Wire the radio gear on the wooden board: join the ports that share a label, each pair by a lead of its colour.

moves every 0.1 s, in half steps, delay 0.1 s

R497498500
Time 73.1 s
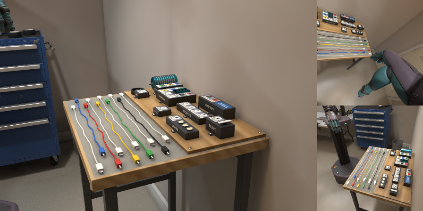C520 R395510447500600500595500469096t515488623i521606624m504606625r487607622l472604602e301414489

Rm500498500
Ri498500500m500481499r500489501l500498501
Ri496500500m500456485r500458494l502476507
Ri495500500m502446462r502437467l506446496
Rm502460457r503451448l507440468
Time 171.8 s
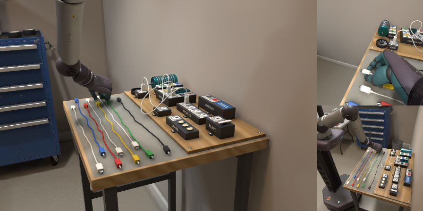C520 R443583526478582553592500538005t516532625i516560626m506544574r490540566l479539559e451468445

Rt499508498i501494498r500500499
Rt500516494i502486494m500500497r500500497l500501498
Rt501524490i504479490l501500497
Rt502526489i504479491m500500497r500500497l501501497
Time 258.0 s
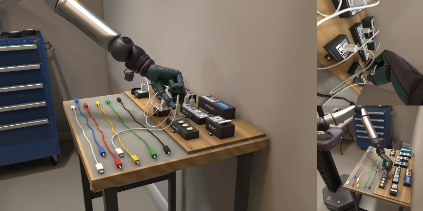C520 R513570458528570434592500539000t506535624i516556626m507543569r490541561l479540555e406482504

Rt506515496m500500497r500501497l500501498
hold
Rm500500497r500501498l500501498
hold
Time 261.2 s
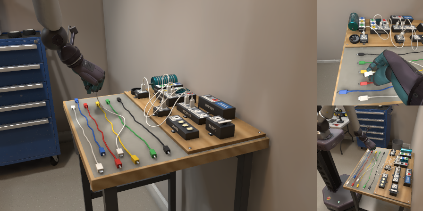C520 R442570506481585550598521501000t502536623i516554625m507545563r490543556l478542551e421436460

R469548550520510503500
R478538533t514516497
R487530523
R493522512
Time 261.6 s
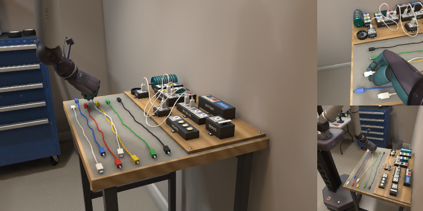C520 R436579516484577561597523497000t502536623i516554625m507545563r490543556l478542551e429449469

R496516504
R498510500
R500508498t511517496i502489496
Rt510510498i501495498m500499503r500499502l500499501
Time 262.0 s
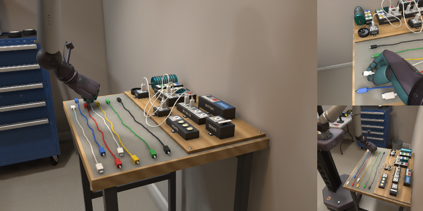C520 R435582518484577562597523497001t506534624i516555625m507545563r490543556l478542551e430452471

Rt509500499i499504499m499499507r500499505l500499504
Rt507496500i498508500m499499510r500498505l501498505
Rt505495499i499507499
Rm500500504r500500502l500500502
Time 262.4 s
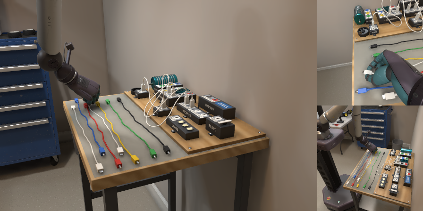C520 R435583518484577562597523497004t514532624i516560625m506543570r490542560l478540555e430453471

Rt501498500i500502500r500500502l500500502
Rr500500502
R498494496t499501500r500500502l500500502
R500484492500496498500r500500502
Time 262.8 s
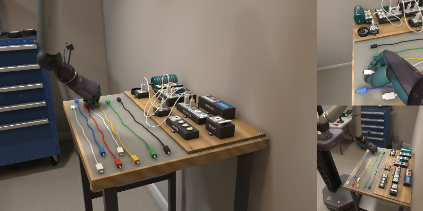C520 R435583518484577562597523497010t516528624i515564625m506543574r490541563l478540557e430453471

R501474488500490494500l501500501
R503474486499480490500r500499501
R503478484499472484500r500499501
R503482484499466482500l500499501
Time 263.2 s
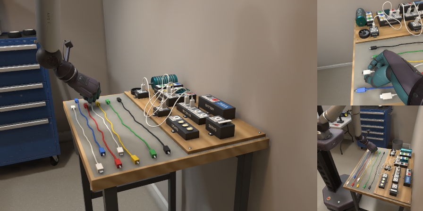C520 R436579516482578561598520503010t515529624i515565625m506543574r490541565l479540559e430450468

R503486484499464480500
R505488484499464480500
R505488484501464480500
R505488480503464480500
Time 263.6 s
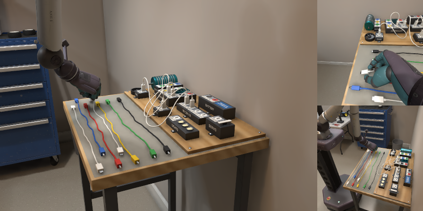C520 R436577514479580556597509523010t515529624i515565625m506543574r490540566l478539560e432449465

R503490482503468482500
R501494486
hold
hold
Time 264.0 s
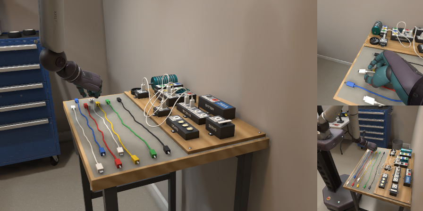C520 R437576512478582553593501537009t515529624i515565625m506543574r490540566l478539560e433449462

R500498496500498500500
hold
hold
hold
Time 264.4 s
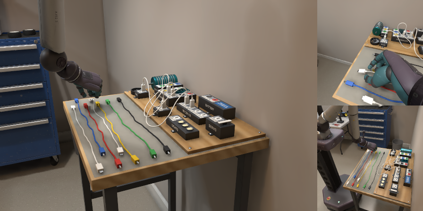C520 R437576511478582553592500539009t515529624i515565625m506543574r490540566l478539560e434449462

R506500502502492500500
R510500505504482502500e517508479
R514502507506472502500e528512462
R516502505508466504500e533514452
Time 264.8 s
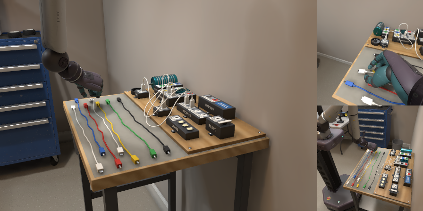C520 R438576512475581553591500542009t515529624i515565625m506543574r490540566l478539560e435450460

R516502505506468504500
R518500503504472504500
R514500503
hold
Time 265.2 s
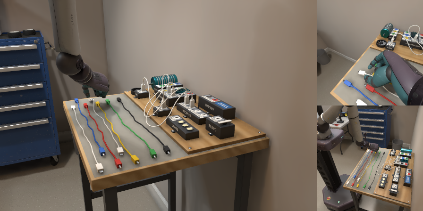C520 R440577513465579550582500557009t515529624i515565625m506543574r490540566l478539560e439452453

hold
hold
hold
R487510509500512498500
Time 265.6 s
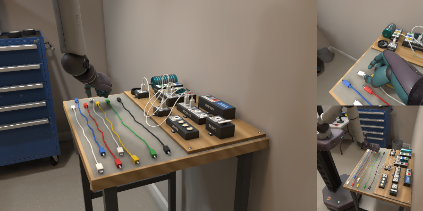C520 R441577513463579549580500560009t515529624i515565625m506543574r490540566l478539560e440452452

R475522520500524496500
R471532522498522496500
R479532519
R489526511
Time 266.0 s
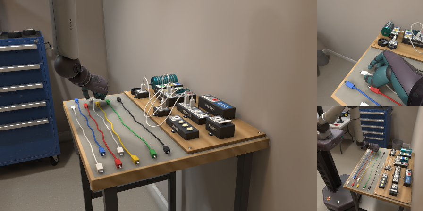C520 R438580516469579552585499552009t515530624i515565625m506543574r490540566l478539560e439455458

R494520504500502500500
hold
hold
hold
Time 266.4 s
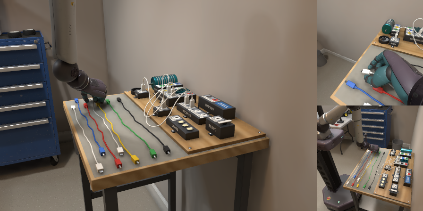C520 R437584517469580552586500551009t515530624i515565625m506543574r490540566l478539560e440458462

Rt500504500i500496500
hold
Ri500496500
Rt499504500i500495500
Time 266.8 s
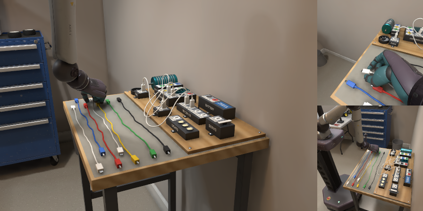C520 R437584517469580552586500551006t516531624i516561625m506543574r490540566l478539560e440458462

R500500500t499505500
Ri500495500
Rt500506498i501495498
Rt500515495i502486495m500500498r500500498l501501498
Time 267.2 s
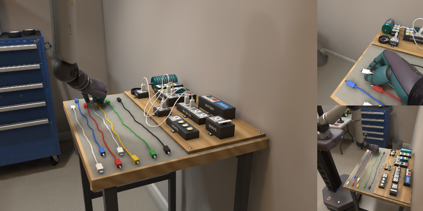C520 R437583517469580552586500551004t516532625i516558626m506543574r490540566l478539560e440458462

Rt501523491i504479491m500500497r500500497
Rt501526490i504477490m500500497r500500497l501500497
Rm500500497r500500497l500500497
Rm500500497r500500497
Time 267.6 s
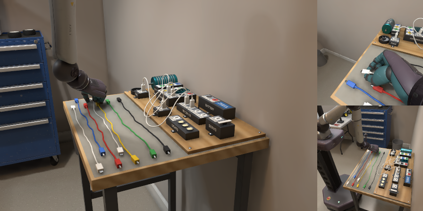C520 R437584518469580552586500551002t516533624i518556625m506544570r490540562l479539556e440458462

Rm500500497r500500497l500500498
Rm500500497r500500497l501501498
hold
Rm500500497r500501497l500501498
Rt501519494i501483493r500501499
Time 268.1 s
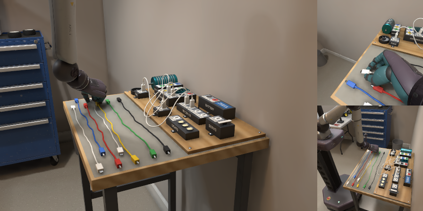C520 R437584518469580552586500551002t516533624i518556625m506544567r490540559l479540554e440458462

Rt500506498i500494498m500500501r500500501l500499500
Rt500499500i501501500l500500501
Rt500497500i501503500
Rt500495500i501504500
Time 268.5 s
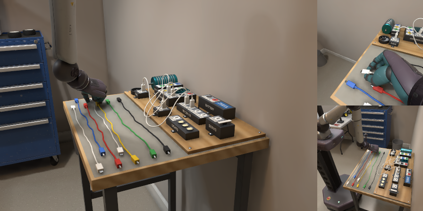C520 R437584518469580552586500551003t516532624i517558626m506544566r491540559l479540553e440458462

Rt499492500i499508500m500500503r500500502l501499502
Ri498507500m500500505l500499504
Rt498494500i498504500m500500505r500500502l500499504
R498496498t498500500i498499499m500500505r499500505l500499504
